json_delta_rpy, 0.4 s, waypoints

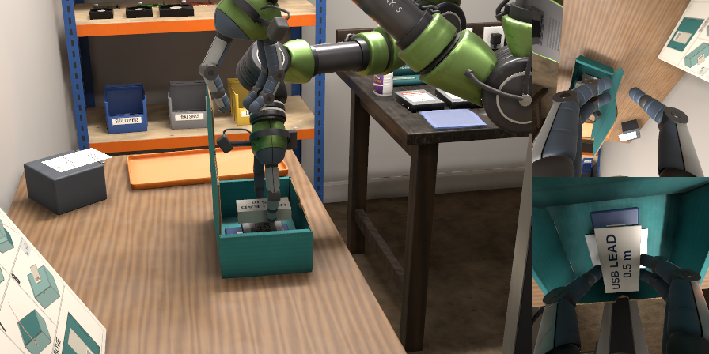R 428 -12 71, 0 -2 -100, 5 -100 2, 46, tips 0 -31 145, 12 32 146, -12 31 146. L 480 164 309, 14 0 -99, 92 37 13, 24, tips 0 21 146, 12 -20 147, -12 -20 147. Base. Camera 513 1135 596, -6 -92 -38, -100 8 -2

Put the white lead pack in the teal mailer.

{"right": {"position": {"x": 0.2, "y": -0.5, "z": -23.7}, "rotation": {"roll": 0.0, "pitch": -0.1, "yaw": 0.0}, "grip": 0.24, "thumb": {"thumb_x": 0.0, "thumb_y": 5.6, "thumb_z": -1.3}, "index": {"index_x": 0.0, "index_y": -5.0, "index_z": -0.9}, "middle": {"middle_x": 0.0, "middle_y": -4.9, "middle_z": -0.9}}, "left": {"position": {"x": -0.2, "y": 0.0, "z": 0.0}, "thumb": {"thumb_x": 0.0, "thumb_y": -0.4, "thumb_z": -0.4}, "index": {"index_x": 0.0, "index_y": 0.1, "index_z": 0.0}, "middle": {"middle_x": 0.0, "middle_y": 0.1, "middle_z": 0.1}}, "base": {"forward": 0.1, "left": 0.0, "turn_left": 0.0}}
